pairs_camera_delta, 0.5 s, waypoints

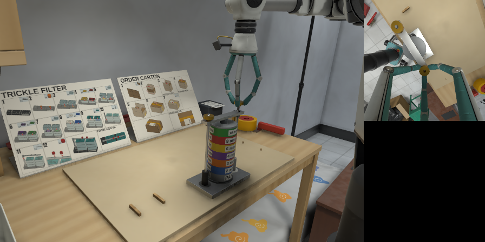R 175 -59 818, -2 94 33, 34 -30 89, 23, tips 0 -18 198, 15 9 199, -16 9 199. Base. Camera 1301, 2 -94 -33

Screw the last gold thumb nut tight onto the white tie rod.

position x=+0 y=+3 z=+1 rotation rx=+0.0 ry=+0.0 rz=+0.1 grip=-15 thumb thumb_x=+0 thumb_y=+10 thumb_z=-3 index index_x=-18 index_y=-8 index_z=-6 middle middle_x=+19 middle_y=-10 middle_z=-7 | base forward=+0 left=+0 turn_left=+0.0
